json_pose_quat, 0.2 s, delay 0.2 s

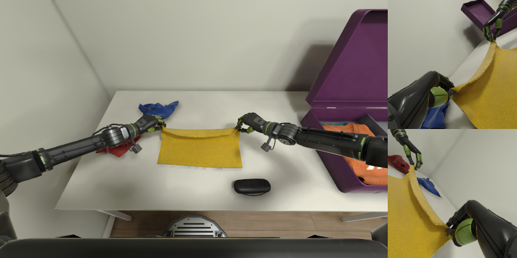R 548 -219 114, 38 33 -87, 63 60 50, 0, tips 17 33 124, 21 49 125, 3 46 125, -12 47 121, -28 49 109. L 537 164 112, 36 -33 -87, -66 57 -49, 0, tips 17 -57 121, 21 -70 127, 4 -61 123, -13 -60 122, -27 -62 109. Base. Head 0 52. Camera 99 0 675, 61 0 -79, 0 -100 0
{"right": {"position": [0.548, -0.219, 0.114], "rotation": [0.111, 0.385, 0.886, 0.233], "gripper": 0.000, "thumb": [0.017, 0.033, 0.124], "index": [0.021, 0.049, 0.125], "middle": [0.003, 0.046, 0.125], "ring": [-0.012, 0.047, 0.121], "little": [-0.028, 0.049, 0.109]}, "left": {"position": [0.537, 0.164, 0.112], "rotation": [0.099, -0.401, 0.880, -0.235], "gripper": 0.000, "thumb": [0.017, -0.057, 0.121], "index": [0.021, -0.070, 0.127], "middle": [0.004, -0.061, 0.123], "ring": [-0.013, -0.060, 0.122], "little": [-0.027, -0.062, 0.109]}, "base": [0.000, 0.000, 0.000], "head": [0.001, 0.906]}

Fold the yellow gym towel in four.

{"right": {"position": [0.574, -0.219, 0.094], "rotation": [0.113, 0.386, 0.886, 0.232], "thumb": [0.020, 0.069, 0.106], "index": [0.018, 0.027, 0.114], "middle": [0.005, 0.037, 0.119], "ring": [-0.012, 0.047, 0.122]}, "left": {"position": [0.563, 0.164, 0.093], "rotation": [0.100, -0.402, 0.879, -0.235], "thumb": [0.020, -0.084, 0.103], "index": [0.020, -0.043, 0.117], "middle": [0.004, -0.058, 0.122]}, "head": [-0.001, 0.907]}
